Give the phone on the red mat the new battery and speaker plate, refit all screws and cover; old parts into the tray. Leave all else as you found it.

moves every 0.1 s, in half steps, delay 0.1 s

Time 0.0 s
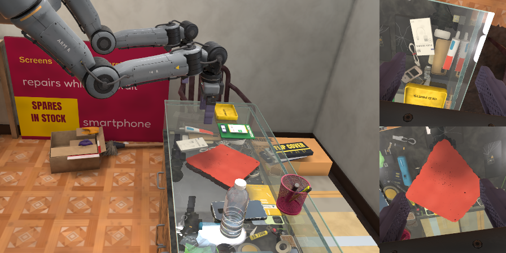C530 R525638512500600500490500599094e445593471 L506648618500600500489500599094e422601585

hold
B500505500
B499517500
B499528500
B499530500
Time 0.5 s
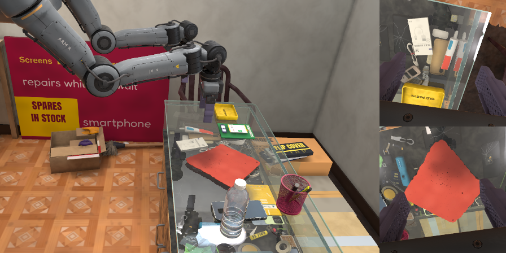C530 R525638516500600500490500599094e445593474 L505648622500600500490500599094e421602588

B499520500
hold
hold
hold
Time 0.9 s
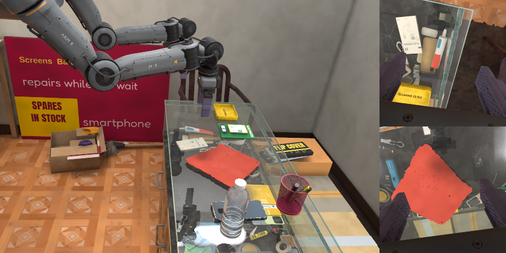C530 R523638524500600500490500599094e443593483 L504648630500600500490500599094e420601597

hold
hold
hold
B500500499
B500499490
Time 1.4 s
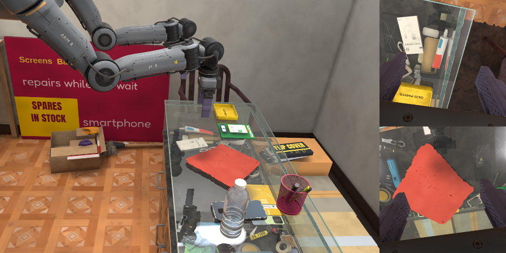C530 R524638523500600500490500599094e443593483 L504648630500600500490500599094e420601597

B500497475
B500494458
B501492446
B501492439
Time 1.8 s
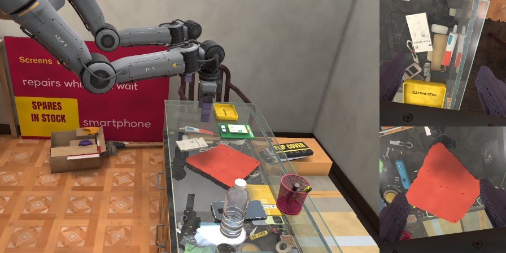C530 R524638512500600500497500600094e441593477 L512648619500600500497500600094e426601592

B500492438
B500492442
B500493453
B500496468
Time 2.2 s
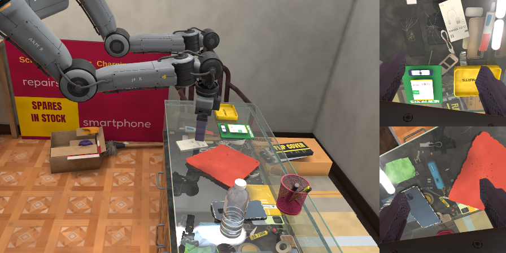C530 R520638481500600500516500599094e432593462 L528648589500600500515500599094e439601579

B500499485
hold
hold
hold
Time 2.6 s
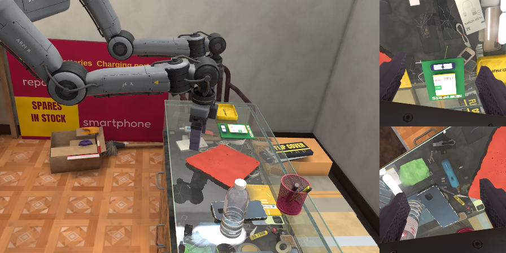C530 R518638472500600500522500598094e429593458 L533648579500600500521500598094e443601574

hold
hold
hold
R502500499499500498500
R509498500495498496500
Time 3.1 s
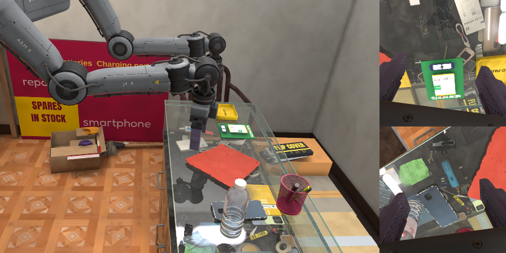C530 R518638472500600500522500598094e429593459 L533648579500600500521500598094e443602574

R519494501491496492500
R531490501487492485500
R539488503484490479500
R544488509481486474500
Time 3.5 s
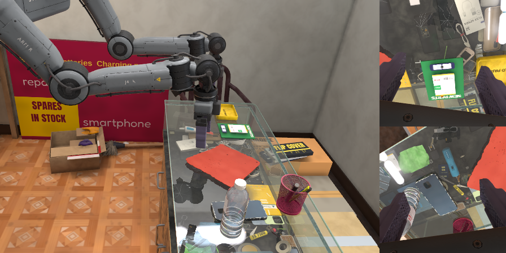C530 R522637472507600493518505598094e430592457 L533648579500600500521500598094e443601574

R547488517482482471500e513492470
R546490525482478469500e515488462
R539498533485474469500e515486462
R532506549489468472500e518482462
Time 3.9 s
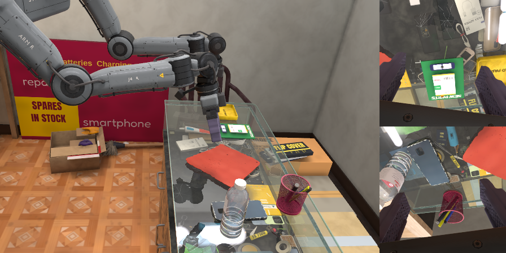C530 R532634475530594481508517598094e433590450 L533648579500600500521500598094e443602574

R525506564494462473500e521476465
R521500582501456477500e527468471
R515496600504448482500e535460480
R503498606504444486500e540454485
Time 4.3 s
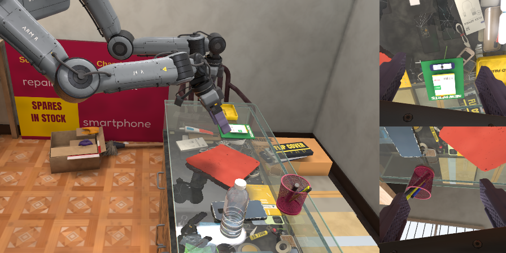C530 R539635492554583491480524595094e438584443 L533648579500600500521500598094e443601574

R482510595504444495500e540448485
R464524571503446505500e538446486
R452538541499452514500e533444486
R443548509496458521500e532446487
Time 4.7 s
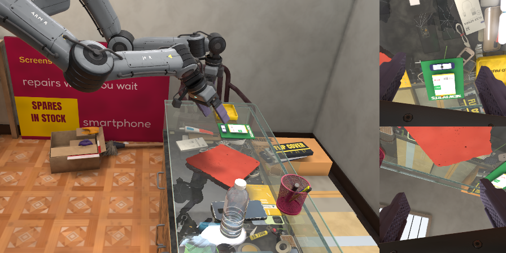C530 R534638510555582515444523579094e447573440 L533648579500600500521500598094e443602574

R440552479492466527500e529444486
R437550450488474532500e527444487
R442542430485482534500e522450490
R446534416482490533500e517452490
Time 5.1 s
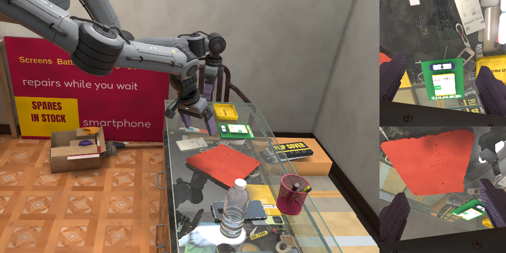C530 R521649504532593519423514563094e453561436 L533648579500600500521500598094e443602574

R452524410483496530500e515454489
R459514411483500528500e514458492
R466506416484504525500e511464496
R474500430487506521500e509470500
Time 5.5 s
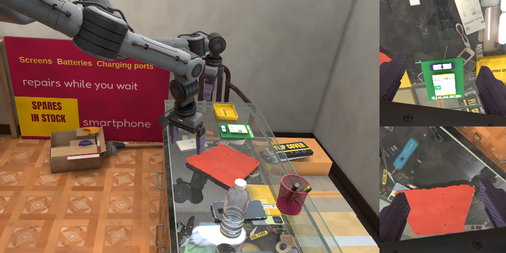C530 R511654487513599509420505559094e456552434 L533648579500600500521500598094e443602574

R480498445490506515500e505478497
R486498462493504511500e502486499
R492498482e504492502
hold
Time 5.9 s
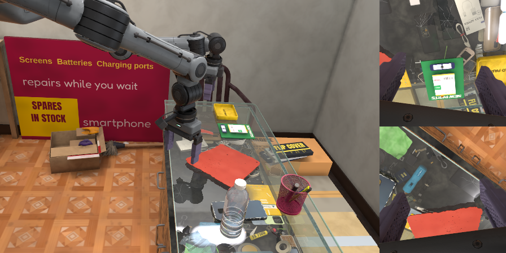C530 R507654474501600501422500563094e457547433 L533648579500600500521500598094e443601574

R500500500
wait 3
R500500500 L503498498502502499500
L509494495503504498500
L515490489504508495500
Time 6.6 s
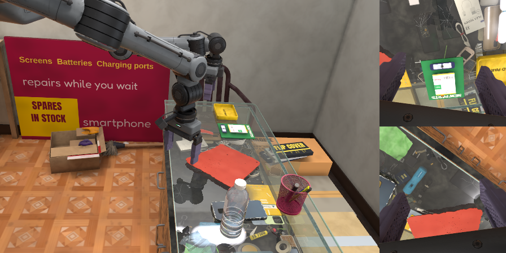C530 R506654473500600500422500563094e458546433 L533648579501600501522499597094e443601574

L522486485506510494500
L529480479509514492500
L536476475513518490500
L538474469515522489500
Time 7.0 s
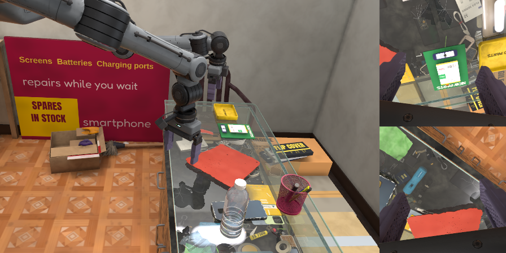C530 R506654473500600500422500563094e458546433 L539644575506600507531492595094e445600575

L539472464516524488500
L543470458520528486500
L543468455522530485500
L542470453522532485500
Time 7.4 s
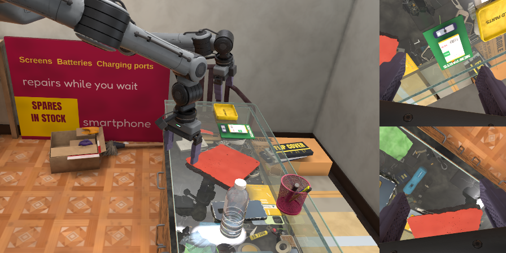C530 R506654473500600500422500563094e458546433 L548637567518597519548475584094e450597577

L539474451523536484500
L534478446524538486500
L528484448527538487500
L525492451527540487500
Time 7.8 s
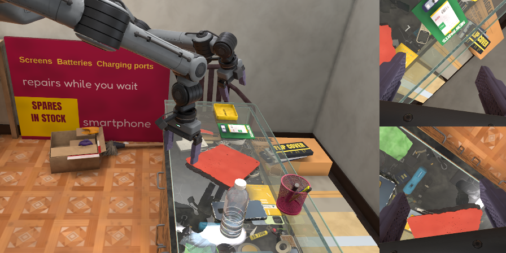C530 R506654473500600500422500563094e458546433 L556632555535589529564455562094e456592580

L518500458529540490500e527472524
L512508461530540492500e530468524
L513514465528542493500e527470524
L510522465527546494500e525468520
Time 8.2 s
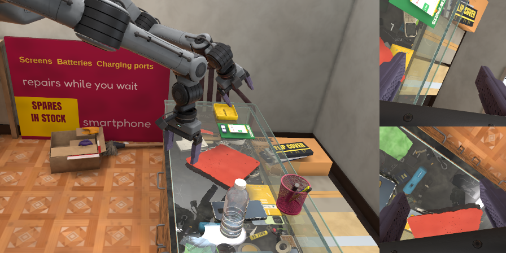C530 R506654473500600500422500563094e458546433 L560632546552578535574439527094e462586584

L512524464522548494500e527464519
L515526457515552498500e530458517
L513528449510556501500e533454514
L505530449504558507500e534450511
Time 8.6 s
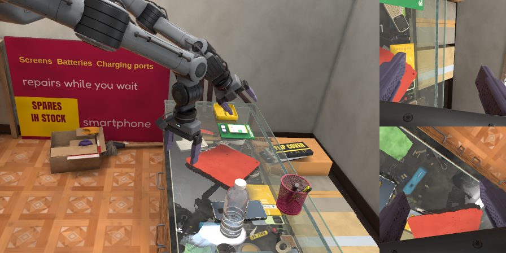C530 R506654473500600500422500563094e458546433 L562638537566571524575435488094e469578588

L494534457500556516500e532446512
L483534475499548523500e530446508
L474534494500540528500e528446509
L467532512501534530500e524448510
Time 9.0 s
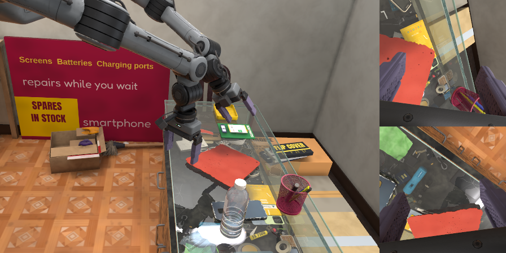C530 R506654473500600500422500563094e458546433 L560646529561579500572445458094e476566591

L462528531503528533500e519450510
L459522546504520535500e518450508
L458516556505512534500e515452510
L459508565505508534500e514456508
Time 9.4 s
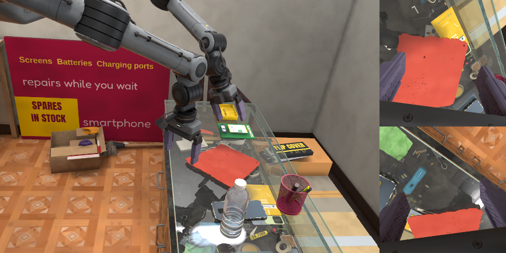C530 R506654473500600500422500563094e458546433 L552652537539592492574464443094e480555593

L462502567505504534500e510460506
L465496564505500529500e507464508
L464492559506496527500e506468506
L470490556507496524500e505472502
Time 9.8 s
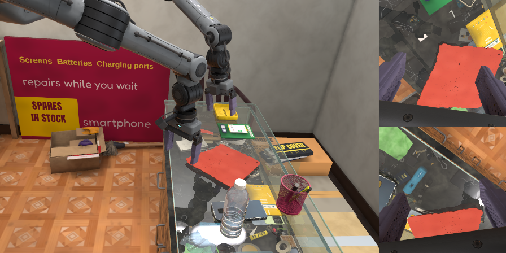C530 R506654473500600500422500563094e458546433 L543652552517598496579484440094e482546595

L476488548504496519500e505474504
L480488539502494515500e505482504
L483492530502494512500e500488504
L488494520503496510500e502492496
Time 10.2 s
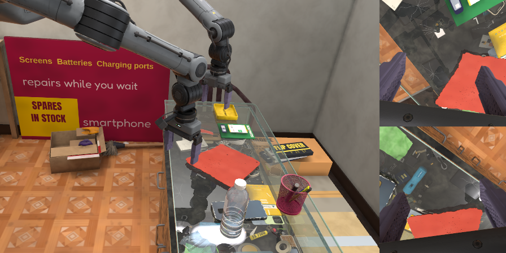C530 R506654473500600500422500563094e458546433 L538649562503600499582497444094e483541597

L494496510
L499498503
hold
hold
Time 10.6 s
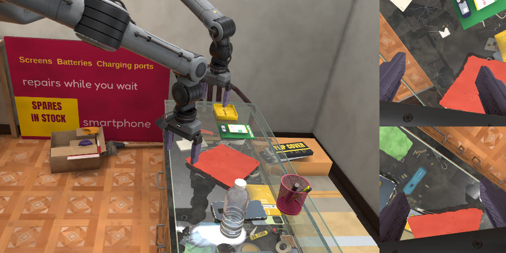C530 R506654473500600500422500563094e458546433 L537649564500600500583500444094e483539597

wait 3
Re502502499 L500498500e499502503
R500498500e501504497 Le500504504
Re502506495 Le500504504
Re502506495 Le500504504
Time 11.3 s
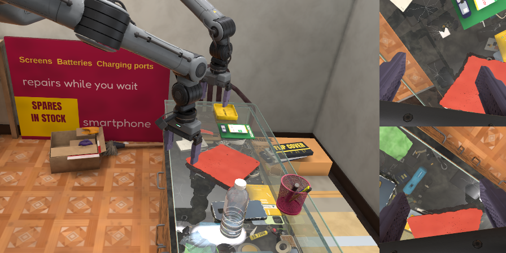C530 R506654473500600500422500563094e458547432 L537649564500600500583500444094e483540597

Re502508495 Le499508507
Re502508495 Le500508509
Re503510494 Le499510507
Re502510492 Le499510507
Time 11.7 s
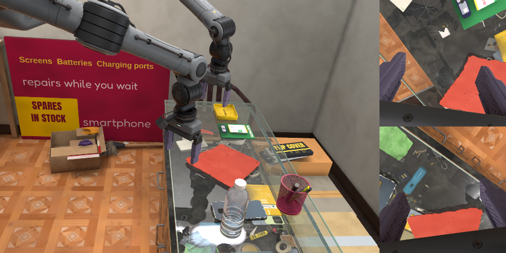C530 R506654473500600500422500563094e458548431 L537649564500600500583500444094e483541599

Re502510492 Le499512507
Re502512492 Le499514510
Re502514492 L500498500e499514510
Re502516492 Le499514510
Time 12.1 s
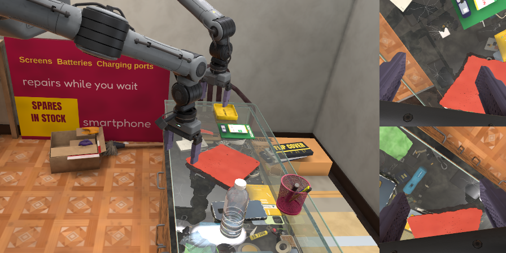C530 R506654473500600500422500563094e458551429 L537649564500600500583500444094e483544601

Re500514491 Le499516510
R500498500e501514493 Le498518508
Re502514495 Le497514506
Re502514495 Le497516506
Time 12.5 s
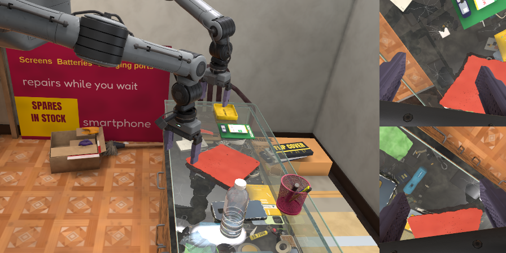C530 R506654473500600500422500563094e458554427 L537649564500600500583500444094e482548603

Re502516495 L500500500e498518508
Re502518495 Le497518506
Re499518494 Le496518505
Re500520496 Le496522505
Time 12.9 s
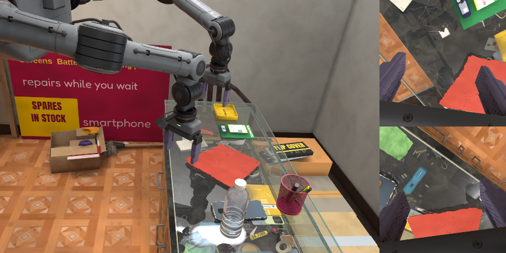C530 R506654473500600500422500563094e458557425 L537649564500600500583500444094e482551604

Re499516498 Le496520505
Re499514498 Le497516502
Re500518496 Le497518502
Re498520497 Le496522505
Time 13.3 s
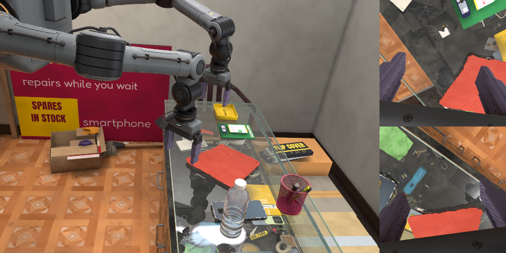C530 R506654473500600500422500563094e458561424 L537649564500600500583500444094e481556605

Re499518498 Le497522502
Re499518498 Le497522502
Re497518499 Le498520501
Re498516501 Le497518499
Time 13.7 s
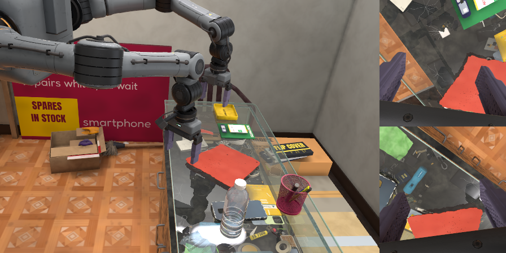C530 R506654473500600500422500563094e457565423 L537649564500600500583500444094e480560606

Re498518501 Le497520499
Re498518501 Le497522499
Re498516501 Le497522499
Re497516502 Le497520499
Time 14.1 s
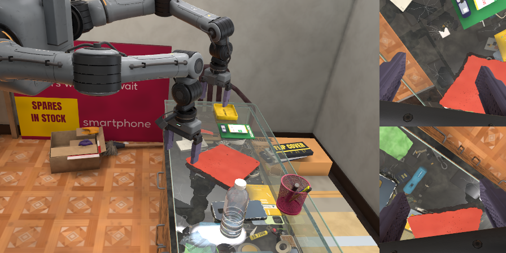C530 R506654473500600500422500563094e456569422 L537649564500600500583500444094e479565607

Re497518502 Le496518498
Re497520502 Le495516496
R500500500e496516505 Le494512494
R500502500e496510505 Le494510494
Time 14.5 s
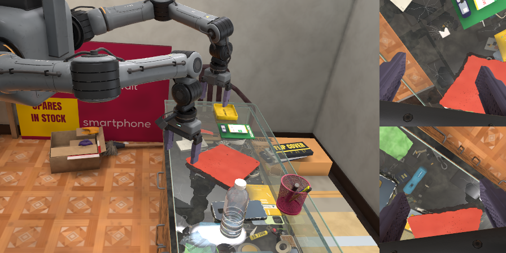C530 R506654473500600500422500563094e456573422 L537649564500600500583500444094e478569606

Re496506505 Le494508494
Re496504505 L500502500e494506494
Re496504505 Le496504493
Re496504505 Le496504493
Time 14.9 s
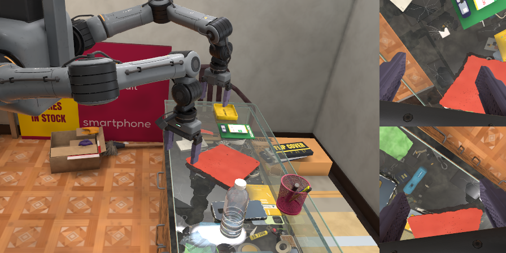C530 R506654473500600500422500563094e454575423 L537649564500600500583500444094e477571605

Re496506505 Le497504495
Re498504504 Le497504495
R500502500
Re498504504 Le498504497
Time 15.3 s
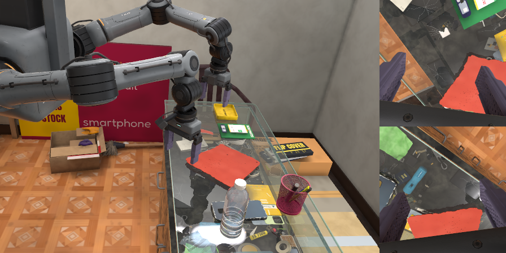C530 R506654473500600500422500563094e453576424 L537649564500600500583500444094e476572604

hold
hold
hold
hold
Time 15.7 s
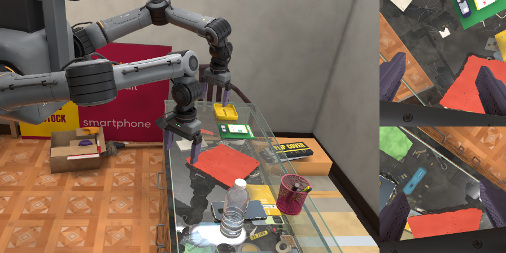C530 R506654473500600500422500563094e453576424 L537649564500600500583500444094e476572604

hold
hold
R506510510e502496515 L513514490e506500483
R513522523e506492531 L527528478e512498461
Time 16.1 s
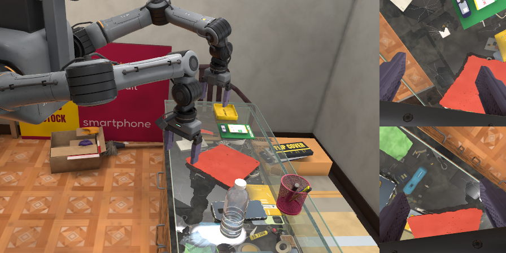C530 R506654473500600500422500563094e453576424 L537649564500600500583500444094e476572604

R521534537e511494549 L541542467e523502439
R527544547e516498565 L553554459e531518425
R531552554e518510573 L560562452
R532554557 L562564451
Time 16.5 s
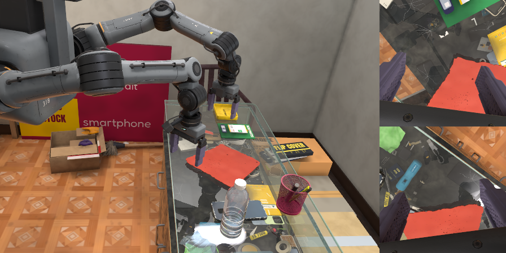C530 R512663482500600500422500563094e455575434 L547659556500600500583500444094e481574591

R531552556 L562564451
R529548550 L560562455
R523538540 L548550464
R516526528 L533534472
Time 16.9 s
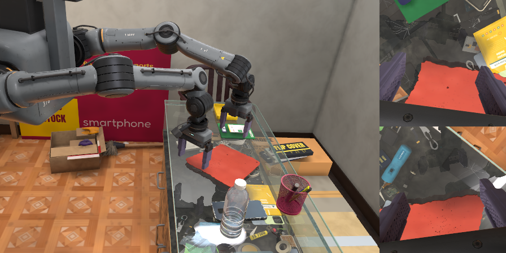C530 R518673493500600500422500563094e460583450 L559672547499600500583501444094e487589567

R508514514 L519518485
hold
hold
R501500502
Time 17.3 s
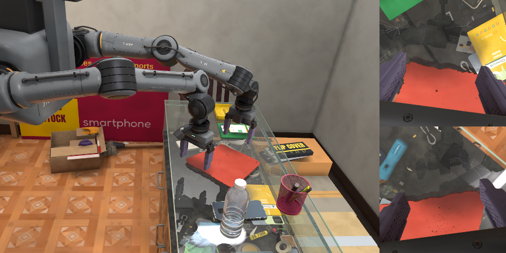C530 R520676496500600500422500563094e460586456 L563676543500600500583500444094e487598556

hold
R500504500 L500502500
R500520500 L500518500
R500536500 L500536500
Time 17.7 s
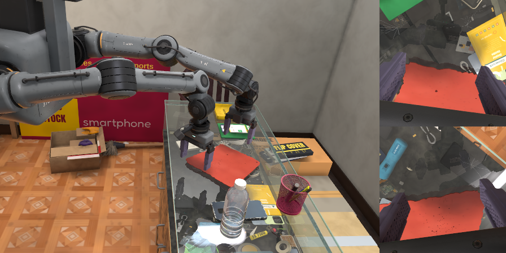C530 R520676497500600500422500563094e460586456 L563676543500600500583500444094e487598556

R501546502 L497548499
R504546502 L498548497
R505536504 L497536495
R506522506 L495522491
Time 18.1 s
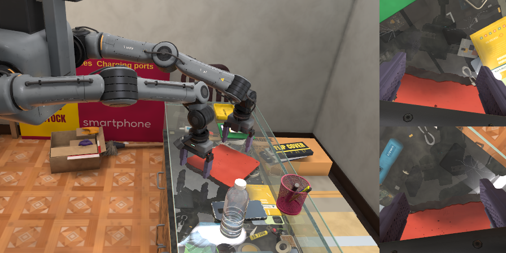C530 R520687497500600500422500563094e461592457 L563687543500600500583500444094e487603555

R509510511 L494510490
R510504513 L494502490
R507500508 L496500493
L495502491
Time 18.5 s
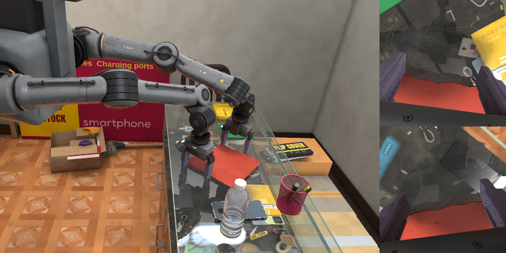C530 R522689498500600500422500563094e461596461 L562688542500600500583500444094e487604556

hold
hold
R500482504 L493486488
R498468501502498499500 L487472489499498503500
R496468493502488499500 L467474494499486503500e506450556
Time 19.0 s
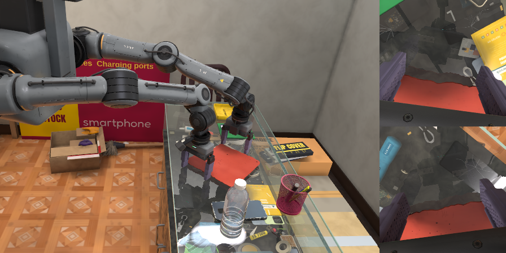C530 R521687498499600499422500563094e461595461 L562687541501600501583500444094e487603556

R489478485502476499500e498464464 L444482499497476502500e504442601
R484482484502470499500 L432480502497472502500e498450607
R479486475502466499500 L416486494497466502500e492468603
R472494467502460499500 L396492487497460502500e486482605
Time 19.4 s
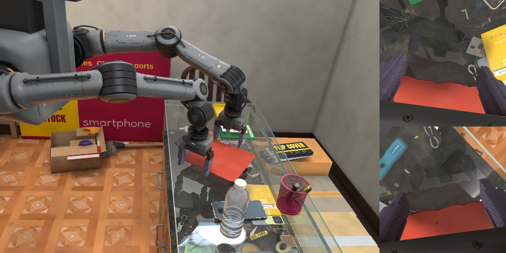C530 R519682494499600499414500551094e461588455 L552683543501600501590500457094e488592574

R469498465503456498500 L383496484497456502500e481488596
R471498468503458498500 L390496480498458501500e481484568
R474498474503464501500 L404496476497464502500e485484543
R483496487503476501500 L438496480497476502500
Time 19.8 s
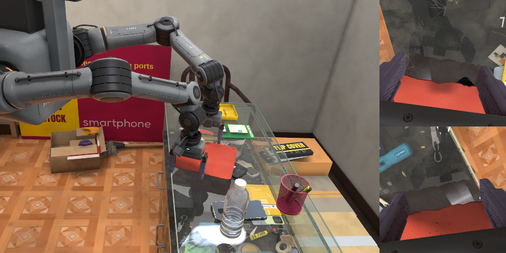C530 R513682486500600499403500525094e459582442 L532682542501600501599499483094e484588593

R494498501 L475498489
hold
R500498509502498499500
hold
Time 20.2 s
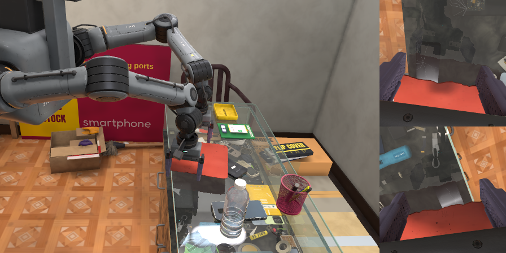C530 R510682482500600499401500512094e458580439 L521682540500600501600500497094e483587597

hold
B500503506
B499510520
B497518538
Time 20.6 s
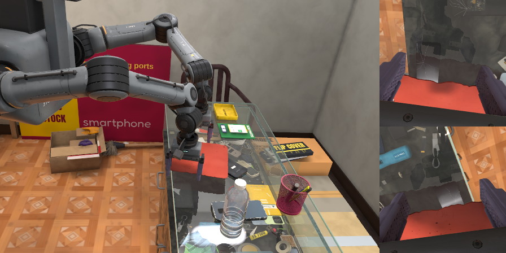C530 R510682483500600498401500511094e459580440 L521682541500600501600500497094e482587598

L501498502498498501500 B495524552
B493528560
B493529562
B495528560
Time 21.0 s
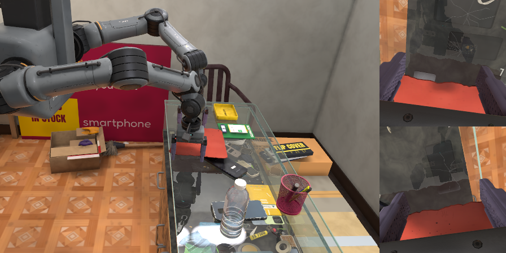C530 R513682513500600499400500497094e468580463 L516682572500600501599500512094e469587622

B496524552
L503498489 B497518538
B499510522
hold
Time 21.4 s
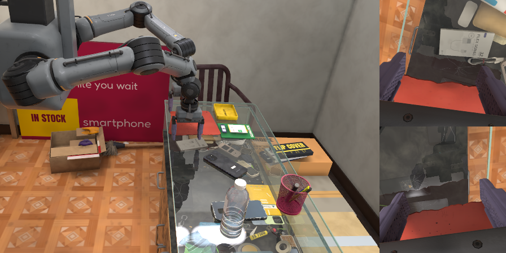C530 R511682546500600499402500481094e475580488 L504682605500600501596500528094e450587646

hold
hold
hold
hold
